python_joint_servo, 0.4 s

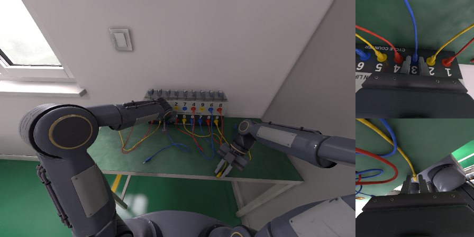R joints 10 13 10 113 4 78 -131, 298 -165 817, -40 41 -82, -72 -70 0, 19. L joints -28 27 -8 95 -44 38 47, 576 96 860, 58 0 -82, 0 100 0, 22. Torso joints 313. Base. Camera 56 5 1334, 75 5 -66, 6 -100 0
right.servo_j([0.174, 0.219, 0.181, 1.979, 0.075, 1.358, -2.286])
right.gripper.move(0.019)
left.servo_j([-0.492, 0.480, -0.132, 1.661, -0.771, 0.656, 0.826])
left.gripper.move(0.022)
torso.move(0.313)
base.move(0.000, 0.000, 0.000)

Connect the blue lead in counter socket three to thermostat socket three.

right.servo_j([0.178, 0.227, 0.178, 1.971, 0.071, 1.360, -2.291])
right.gripper.move(0.000)
left.servo_j([-0.670, 0.353, -0.189, 1.729, -0.828, 0.876, 1.100])
